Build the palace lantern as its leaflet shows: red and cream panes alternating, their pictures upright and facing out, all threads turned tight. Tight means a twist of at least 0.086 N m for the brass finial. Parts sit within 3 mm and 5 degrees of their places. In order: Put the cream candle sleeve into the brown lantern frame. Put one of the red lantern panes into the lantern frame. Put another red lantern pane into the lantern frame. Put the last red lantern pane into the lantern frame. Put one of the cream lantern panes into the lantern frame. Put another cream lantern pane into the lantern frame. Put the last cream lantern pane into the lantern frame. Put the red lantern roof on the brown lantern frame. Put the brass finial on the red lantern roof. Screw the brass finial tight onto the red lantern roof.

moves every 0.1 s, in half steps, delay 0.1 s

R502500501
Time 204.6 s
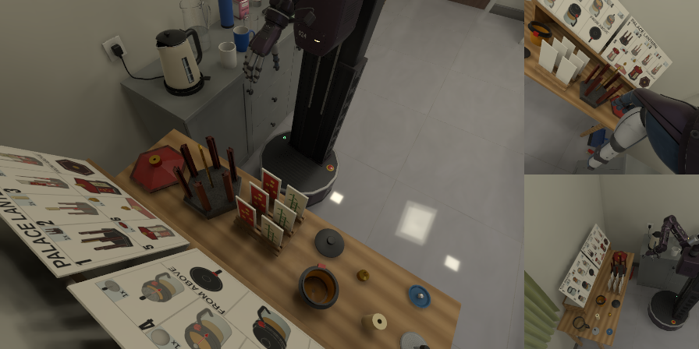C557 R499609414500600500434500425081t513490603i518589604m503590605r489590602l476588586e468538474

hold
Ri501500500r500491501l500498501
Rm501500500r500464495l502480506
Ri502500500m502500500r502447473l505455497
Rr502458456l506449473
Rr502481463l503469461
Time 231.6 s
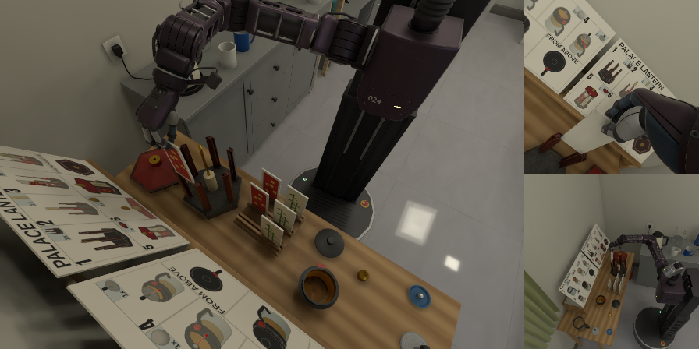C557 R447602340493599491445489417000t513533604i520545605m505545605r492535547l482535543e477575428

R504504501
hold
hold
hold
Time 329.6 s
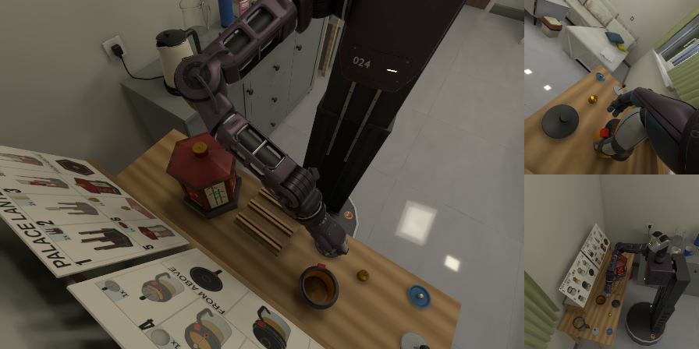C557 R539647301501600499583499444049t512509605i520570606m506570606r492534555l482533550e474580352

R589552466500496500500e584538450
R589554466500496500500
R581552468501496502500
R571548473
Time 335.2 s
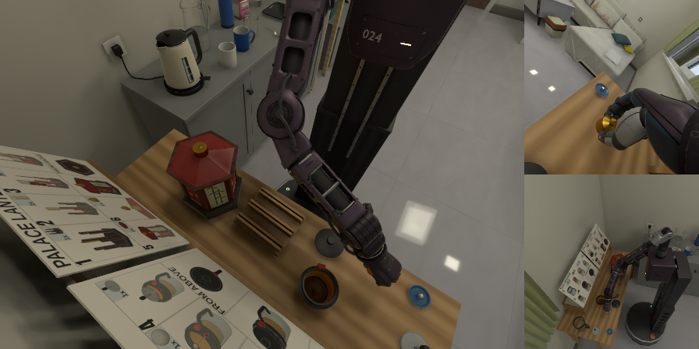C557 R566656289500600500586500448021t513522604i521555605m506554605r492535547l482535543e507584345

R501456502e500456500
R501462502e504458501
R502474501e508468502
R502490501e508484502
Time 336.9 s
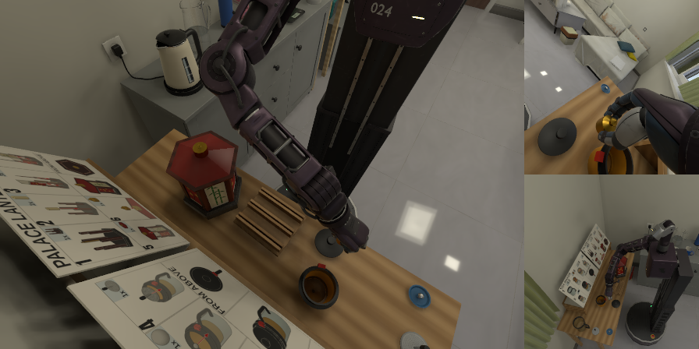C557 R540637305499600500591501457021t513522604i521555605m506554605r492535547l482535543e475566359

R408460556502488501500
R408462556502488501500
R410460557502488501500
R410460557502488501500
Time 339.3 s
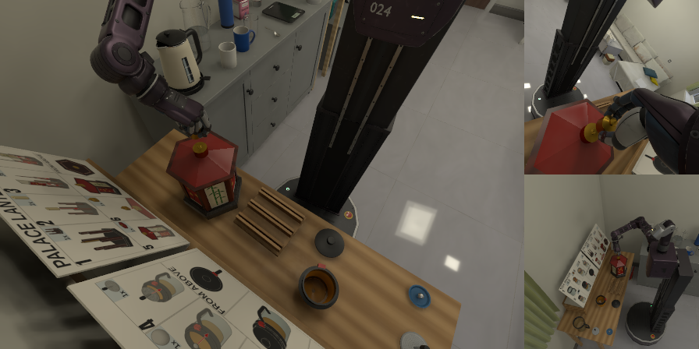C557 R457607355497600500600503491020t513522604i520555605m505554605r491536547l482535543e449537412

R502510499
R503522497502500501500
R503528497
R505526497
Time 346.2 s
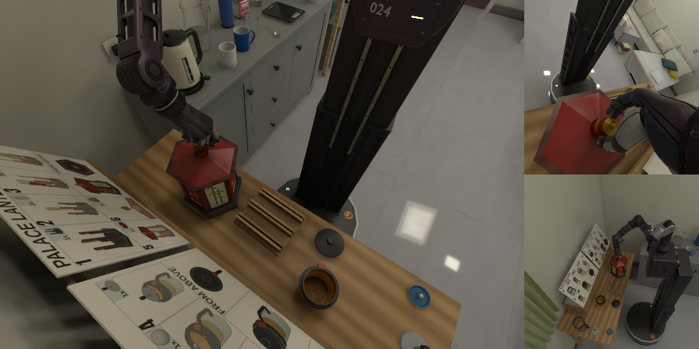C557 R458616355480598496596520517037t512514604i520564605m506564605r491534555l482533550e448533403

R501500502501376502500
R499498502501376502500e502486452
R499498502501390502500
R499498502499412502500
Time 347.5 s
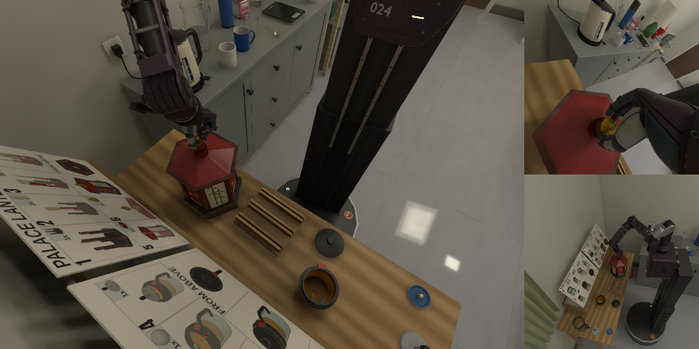C557 R458616355496598480522521595030t513517604i520559605m505559605r491534556l482533550e448531393

Rt500499500i500495500m500495500
Ri500495500m500495500
Ri500495500
Ri500495500m500500499
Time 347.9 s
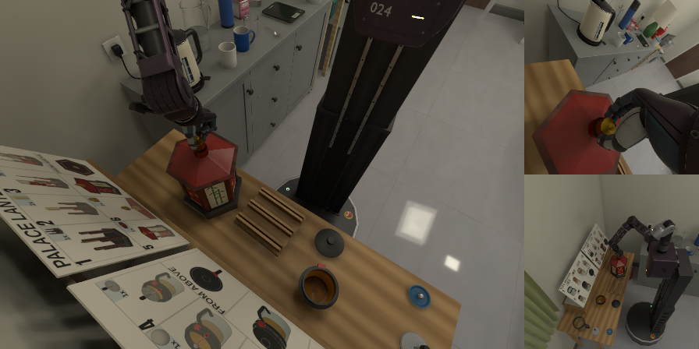C557 R458616355496598480522521595026t513516604i520554606m505554606r491534556l482533550e448531394

Rt500504500i500499500m500498499
Rt501509499i499497499m500496499r500500498l501500499
Rt501511498i499496498m500495498l501500498
R503500497500518500500m500495498r500500497
R505500497500542500500t500511498i499494498m500493498l501500498
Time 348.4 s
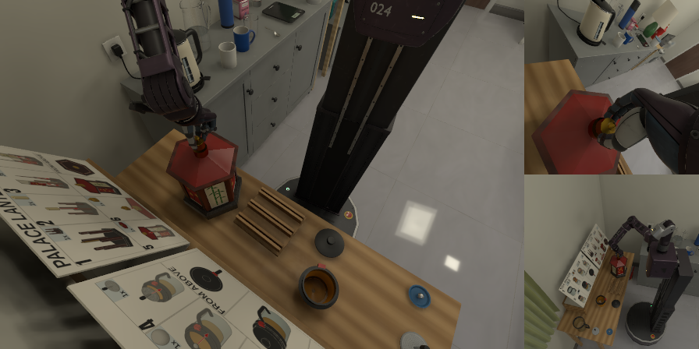C557 R458616355495598480525521594023t513519604i520554605m505554605r491534553l482533548e448531394

R505498497500576500500i499493498r500500498l501500498
R507500498500600500500r500500498l500500498
R506500495500614500500t501511498m499492497r500500498l500500498e498502535
R506500495500618500500r500500498l500500498
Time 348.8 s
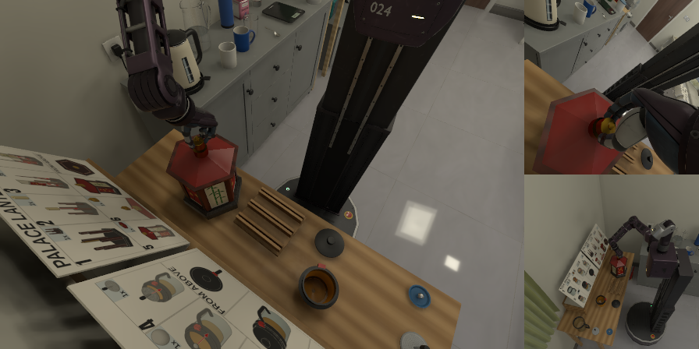C557 R458616355484598487576521562023t512518604i520553605m506554606r491533551l482533546e448532398

R504498495499620502500r500500498
R501500496500620500500e500496554
R501500496500618500500
R501500496500618500500r500501499l500501499
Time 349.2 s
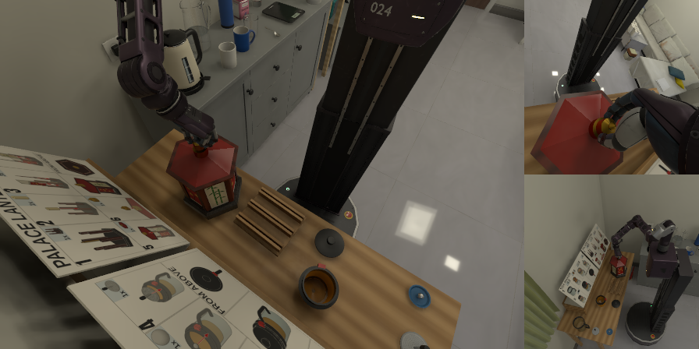C557 R458616355480598503597521486023t512519604i520553605m505554606r492533549l482533544e448532408

R499500498499620502500
R499500498499620502500
R498500499500614500500
R498500499498606499500r500501499l500501499
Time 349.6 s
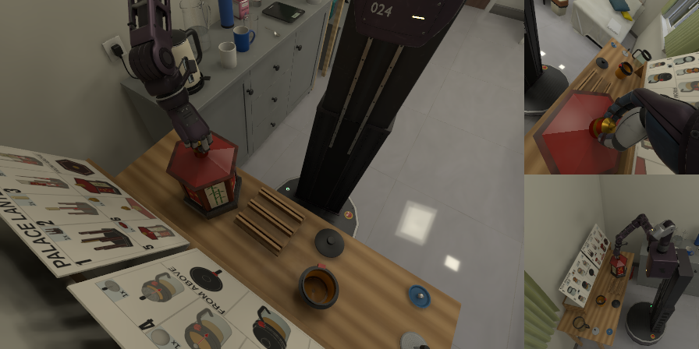C557 R458616354488598518557521420023t512519604i520553605m505554606r492534548l482534544e449531418

R499500502500600500500
R499500502499596502500
R499500504499596502500
R501500504499600502500
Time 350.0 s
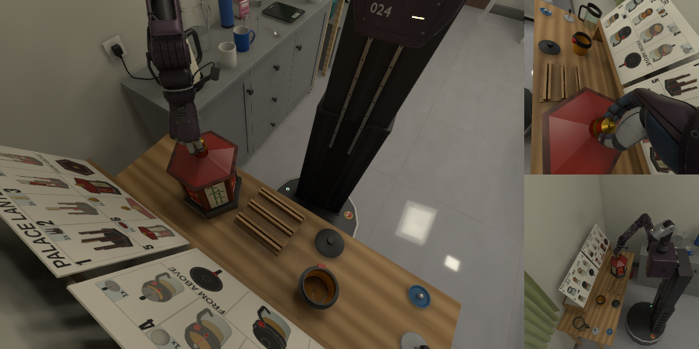C557 R458616354502598521494521402023t512519604i520553605m505554606r492535548l482535543e451532423

R501500504500606500500r500501499
R501500504502610501500
R501500504502616501500
R502500507501620502500
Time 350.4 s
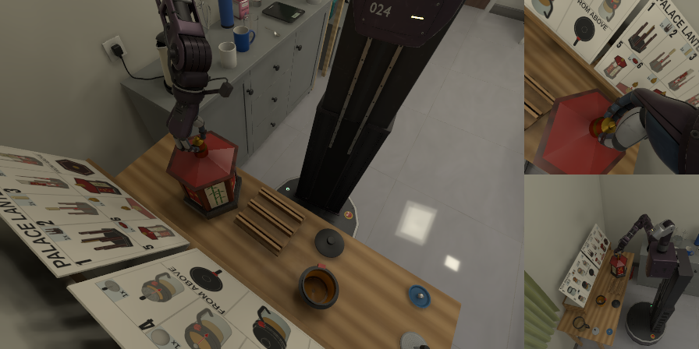C557 R457616354516598514429522433023t512519604i520554605m505554606r492536547l482535543e450534419

R502500507501620502500
R505500506501614502500e492512443
R507500506502610501500e493504439
R507500504502598501500e492484435
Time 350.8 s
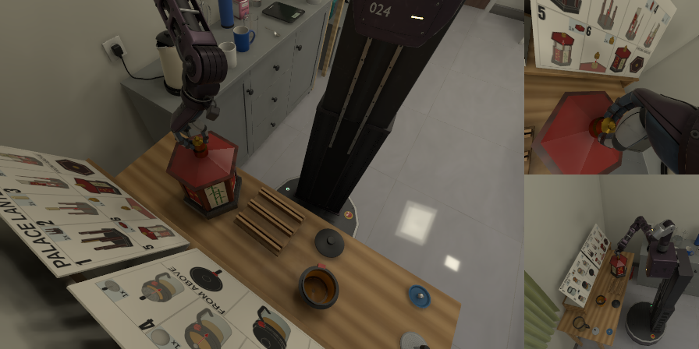C557 R457616354521598499402521503023t513519604i520554605m505554606r492536547l482535543e449536409

R507500504502582501500e494470438
R505498504502558501500e498474451
R506498502502528501500
hold
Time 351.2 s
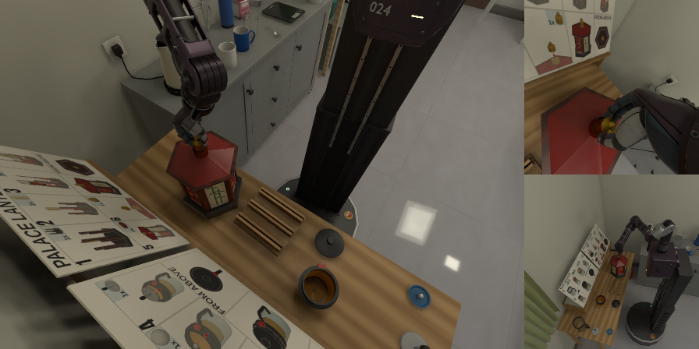C557 R457616355519598490413521544023t513519604i520554605m505554606r492536547l482535543e448532400

hold
Rt501509498i499494498m500494498
R506500500500496500500t500503499i500498499m500498499
R506500500500488500500t500499500i500501500m500501500
R506498500500478500500t500497500i500503500m500503500
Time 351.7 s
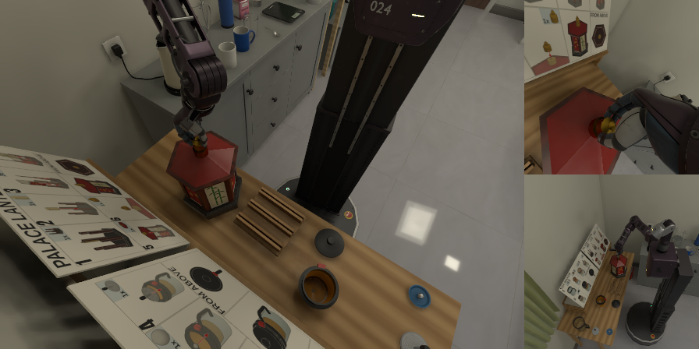C557 R457616355519598490412521543024t513519604i520554605m505555606r492536547l482535543e448532400

R504498499502458501500t500495500i500504500m500505500
R503500497502438501500t500494500i499509500m500509500r500498502l500500501
R503500497500414500500t500498500i499509499r500498505l500498505
R504500499500396500500i500505500m500504500r500499504l500499503
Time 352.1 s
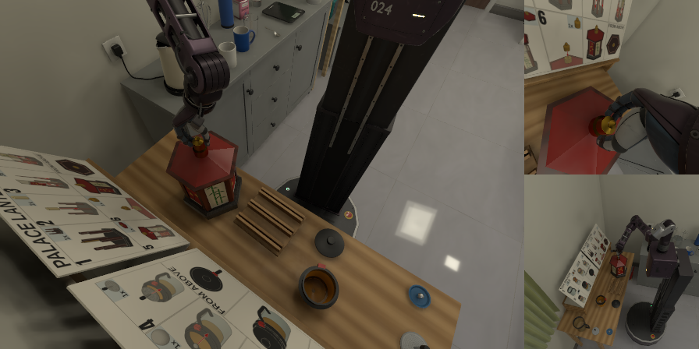C557 R457616354521598498403521513036t513514604i520562605m505562606r492535548l482535543e448532405

R504498501500386500500t500502500i500501500m500500499r500500503l501498503e507502573
R504498499500384500500t500501500i500498500r500500502l501499503
R504498499500386500500
R504498499498384499500i500499500r500500502
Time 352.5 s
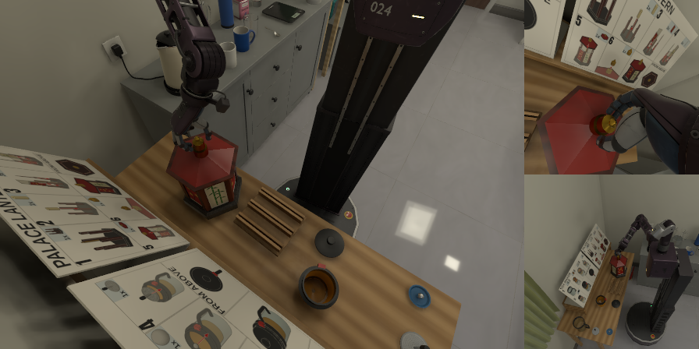C557 R458616355517598513421521443037t513515604i520564605m505564605r492534552l482532548e449531417

R502500499498386499500l500500501
R502500499498390499500r500500502
R503500497500398500500l500500501
R505498497500402500500
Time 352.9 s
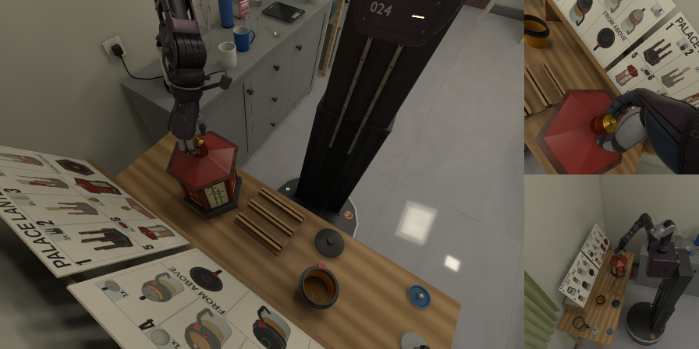C557 R458616355504598521483521404037t513515604i520564605m505564605r492534555l482532549e450530422

R505498497498404499500
R504498499498406499500e498506485
R504500499500404500500
R506500502500396500500
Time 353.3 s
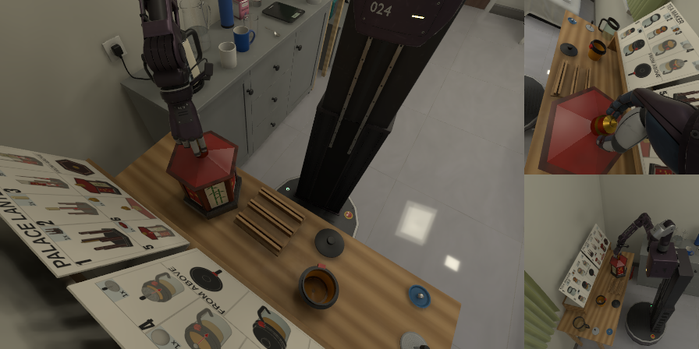C557 R458616355490598519544521413037t513515604i520564605m505564605r492534555l482532550e450531419

R506498502500388500500
R506498502500382500500
R504500501500384500500
R504500501500382500500
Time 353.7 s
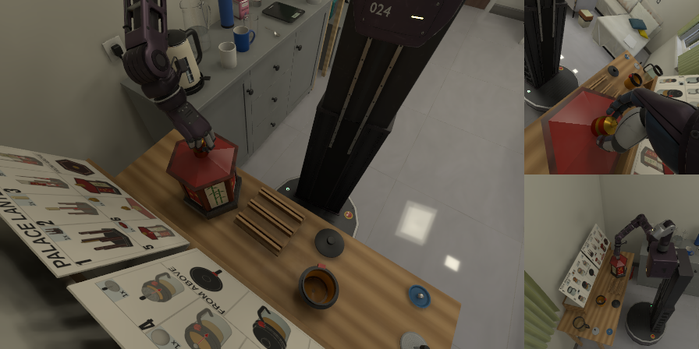C557 R458616355480598507592521468037t513515604i520564605m505564605r492534555l482532550e448532410

R503500503500384500500
R501500502502384501500e499498448
R501500502501384502500
R499498502499382502500
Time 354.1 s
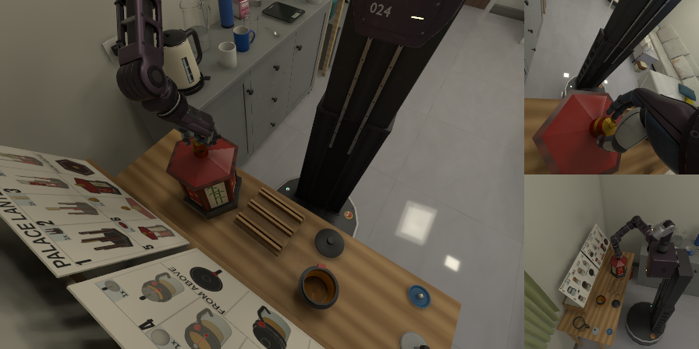C557 R458616355482598491588520544037t513515604i520564605m505564605r492534555l482532550e448533400

R499500502500386500500e502496465
R499500502502400501500e501486467
R500498500501420502500e501478467
R502498501499450502500
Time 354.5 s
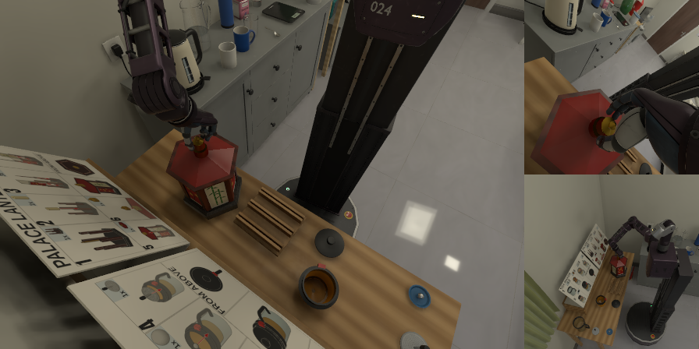C557 R458617355493598481536521591037t513515604i520564605m505564605r492534555l482532550e448531393

hold
hold
hold
Rt500505500i500495500m500496500
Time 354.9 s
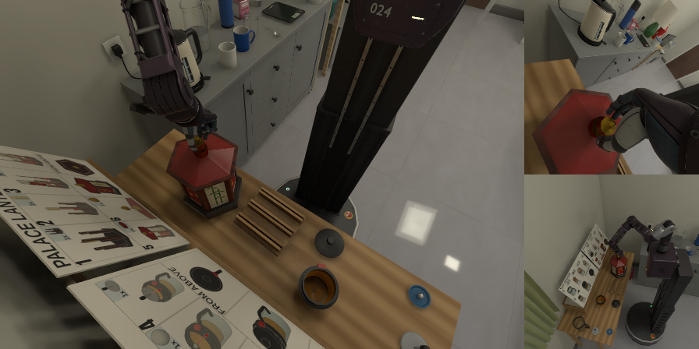C557 R458616355495598479521521595037t513515604i520564605m505564605r492534555l482532550e448530392

hold
Ri500495500m500496500
Rt500504500i500495500m500496500
Rt500499500i500496500m500496500
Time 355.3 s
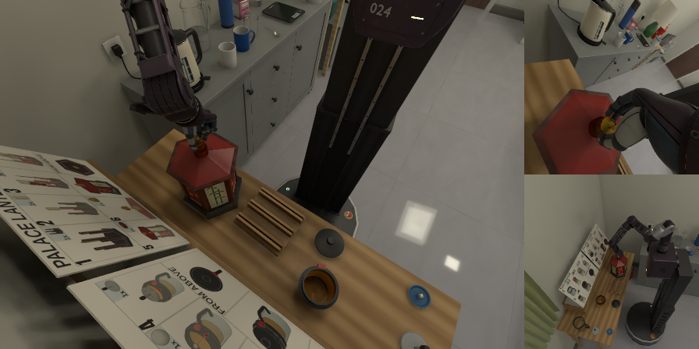C557 R458616355495598480522521595028t513518604i520558605m505559605r492534555l482532550e448530392

Ri500495500m500496500
Ri500501500m500496500
Ri500501500m500496500
Rt500502500i500499500m501500500
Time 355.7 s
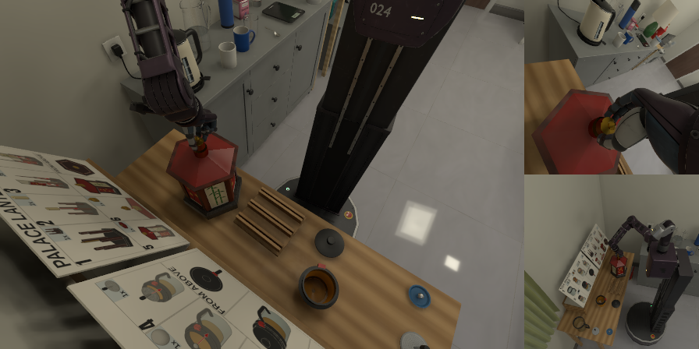C557 R458616355495598480522521595026t513517605i520556605m505555605r492534555l482532550e448530392

Rt500506499i500495499m500499499
Rt500507499m500498499r500500498l501500498
hold
R502498499500510500500t500506499m500497499r500500497l501500498
R502500499500532500500t500507499i499496499l500500498
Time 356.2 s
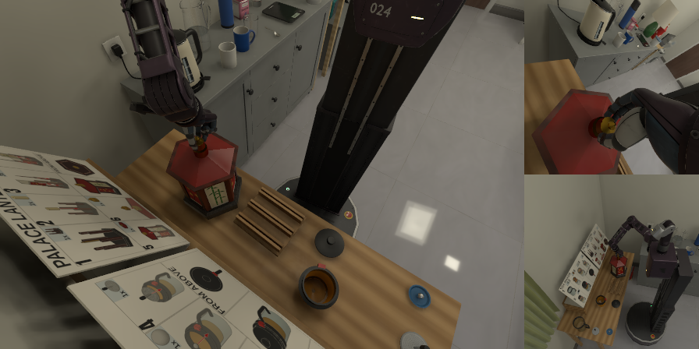C557 R458616355495598480522521595024t513519604i520555605m505555605r492534553l483532548e448530392

R504500499500562500500m500496499r500500498l500500498
R504500499500590500500t501507499i499495499r500500498l500500498
R505500497500610500500t502508499r500500498l500500498e498504529
R505498497500618500500t502509498r500500498
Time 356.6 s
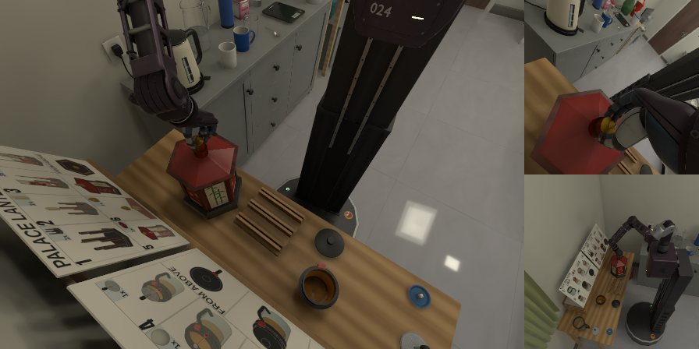C557 R458616355487598484563521575023t512519604i520554605m505555605r492534551l483532546e448531396

R505498497500620500500t502510498i499495499m500495498r500500498l500501498
R505500497500620500500i499494498r500501498
R503500497500622500500e501496559
R503500497500620500500l500501499
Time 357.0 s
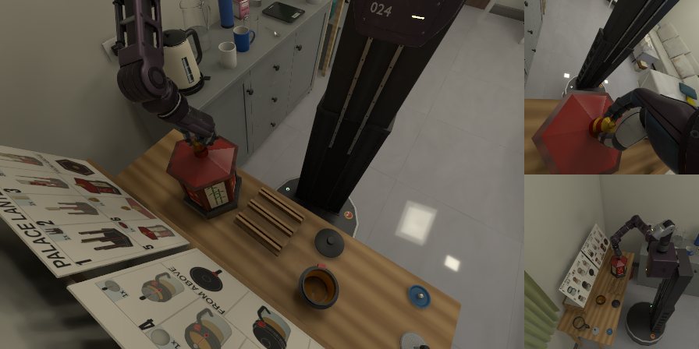C557 R458617354479598500598521505023t512519604i520554605m505555605r492534548l482533544e448532406

R501500498500620500500
R501500498499620502500r499501499
R500498500498618501500
R500498500498608501500
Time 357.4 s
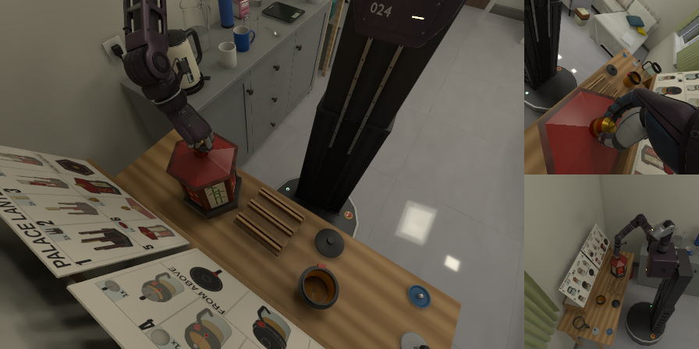C557 R458617354485598516570522432023t512520604i520554605m505555605r492535547l482534543e449531417

R500500500498602499500
R502500501500598500500
R502500501500598500500
R501500502500600500500
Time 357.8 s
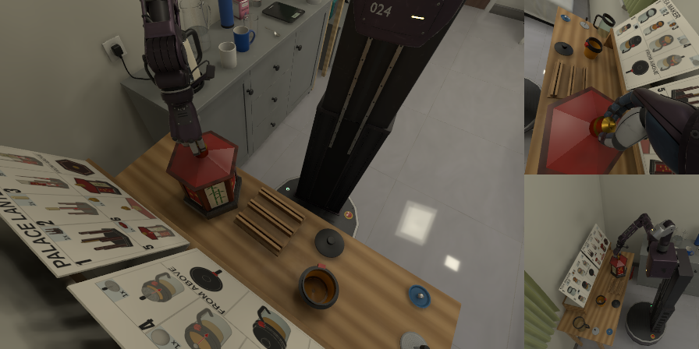C557 R458617354499598521509521403023t512520604i520555605m505556605r491535547l482534543e450531422

R501500502499606502500t503509498r500501500l500501500
R501500502499614502500
R501500502499616502500
R501500502499618502500
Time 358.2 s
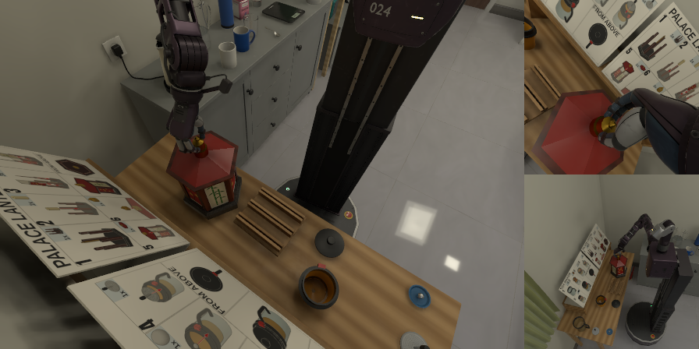C557 R457617354513598517441521422023t513520604i520555605m505556605r491536547l482535543e450533420

R503500503502622501500
R503500503502616501500
R503500503502602501500
R506500502502590501500e495500448
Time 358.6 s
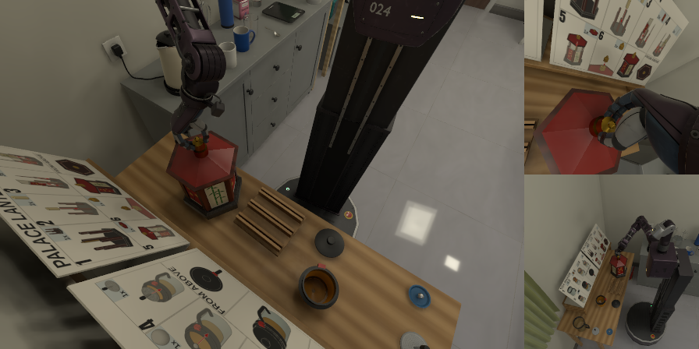C557 R457617354521598502403521488023t513520604i520555605m505555605r491536547l482535543e449537411

R506500502502580501500e493478439
R504498501501570502500e493464439
R504498501501548502500
hold
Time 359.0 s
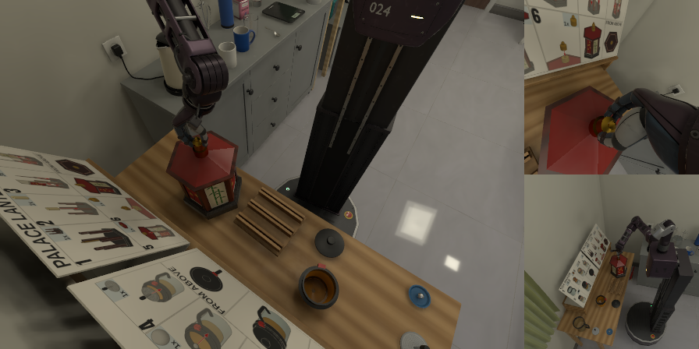C557 R457617355519598491410521539023t513520604i520555605m505555605r491536547l482535543e448533401

hold
R502498499500500500500
Rt501504499i499497499m500498499
R504498499500498500500t499500500i500501500m500501500
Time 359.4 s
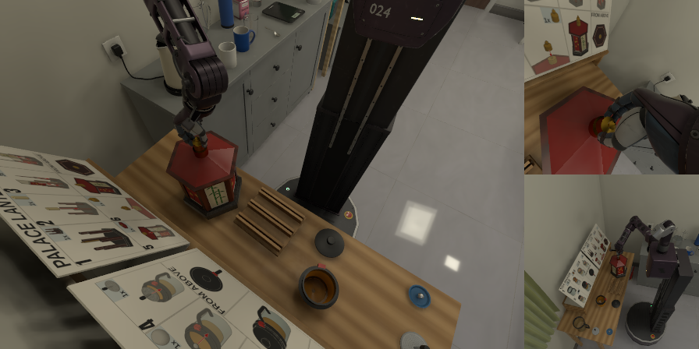C557 R457617355518598491412521544023t514520604i520555605m505555605r491536547l482535543e448533400

R504498499500490500500t500498500i500503500m500503500
R502500499500480500500t500496500i500504500m500504500
R502500499500460500500t500494500i500507500m500507500r500499502l500499502e500494513
R502500499500440500500t500497500r500498503l500498503
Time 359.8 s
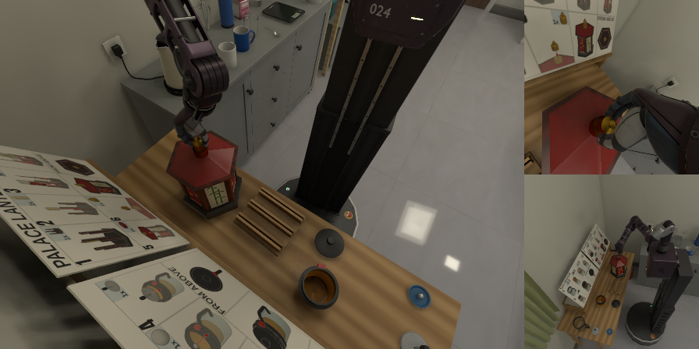C557 R457617354520598493407521531032t513516604i520560605m506560605r491536548l482535543e448532401

R502498499500414500500r500497504l501498505
R502500499500396500500t499500500r500499505l500500503
R502498499500386500500l500500503e507502575
R504498499500384500500r500501503
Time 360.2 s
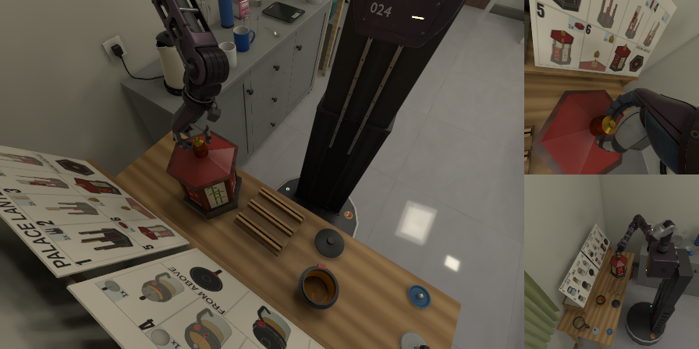C557 R457617354520598507408521467037t513514604i520564605m505564605r492534553l482534548e448532411

R504498499500386500500r500500502l501499502
R504500499498386499500l501500501
R504500499498388499500
R504498499498392499500
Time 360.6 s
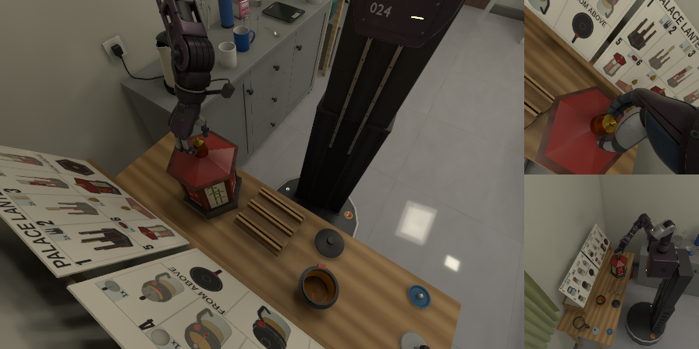C557 R458617355509598519458521412037t512514604i520564605m505564605r492534555l482533550e450531421

R504498499500398500500
R503498497500404500500
R503500497500406500500
R505500497500404500500e497506482
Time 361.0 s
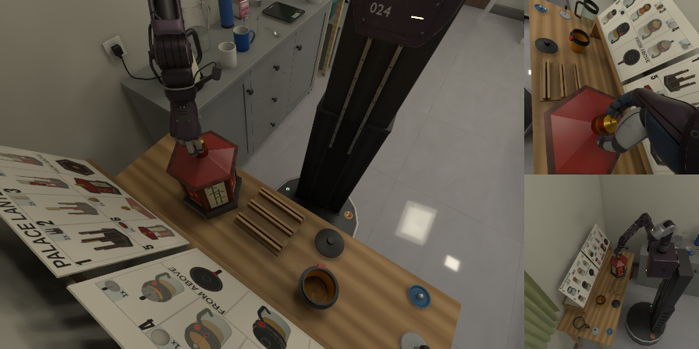C557 R458617355495598521522521405037t512514604i520564605m505564605r492534555l482533550e450530421

R504500501500402500500
R506498502501396498500
R506498502501388498500
R506500500500384500500
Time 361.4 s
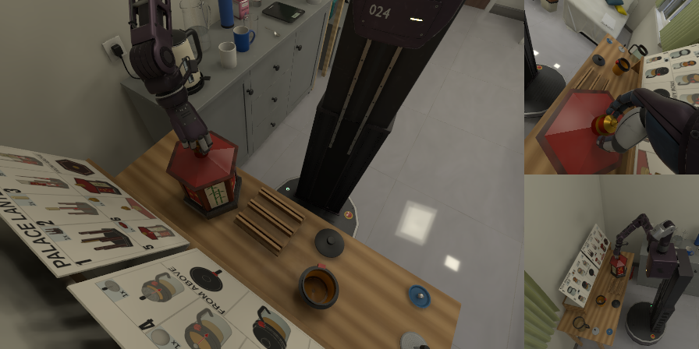C557 R458617355483598513579521442037t512514604i520564605m505564605r492534555l482533550e449532415

R504500501500384500500
R503498503500382500500
R503498503500384500500
R501500502500384500500e500500446
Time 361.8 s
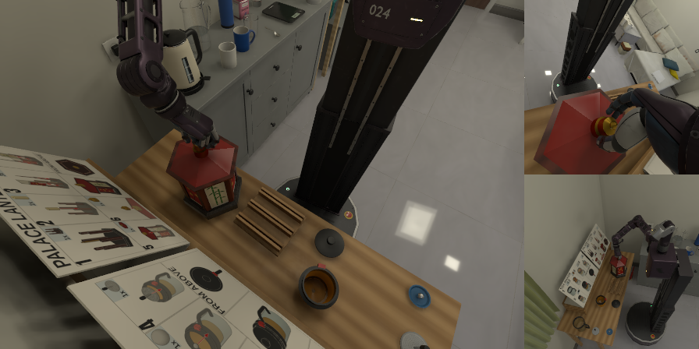C557 R458616355479598496596521516037t512514604i520564605m505564605r492534555l482533550e448533405

R501500502500384500500
R499500502500384500500
R501500502500386500500e502498465
R500498500501400502500e501486467
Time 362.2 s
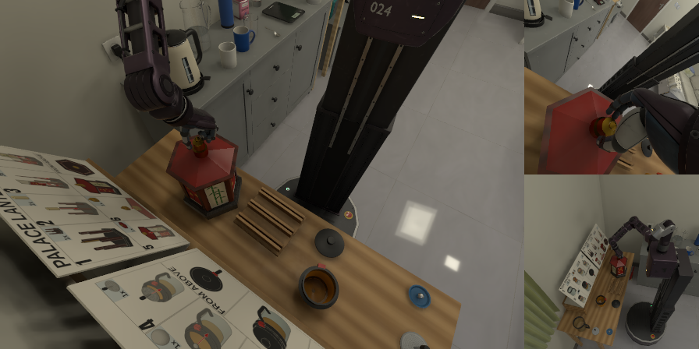C557 R458617355489598483556520580037t512514604i520564605m505564605r492534555l482533550e448533396

R500498500499418502500e501478469
R502498501500452500500
R502498501500480500500
hold
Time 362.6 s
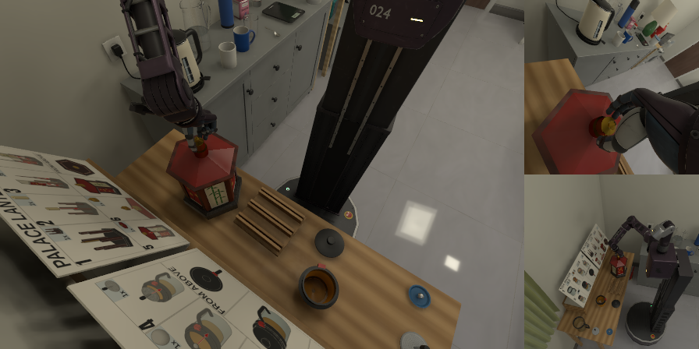C557 R458617355496598480521521595037t512514604i520564605m505564605r492534555l482533550e448530392

R502500501
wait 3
R504500499
hold
hold
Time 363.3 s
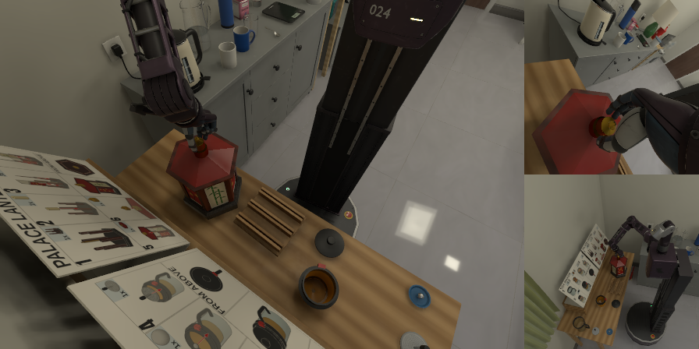C557 R458617355496598480522521595037t512514604i520564605m505564605r492534555l482533550e449530392

hold
Rt500505500i500495500m500495500
hold
Rt500505500i500495500m500495500
Rt500504500i500495500m500495500
Rt500499500i500495500m500495500
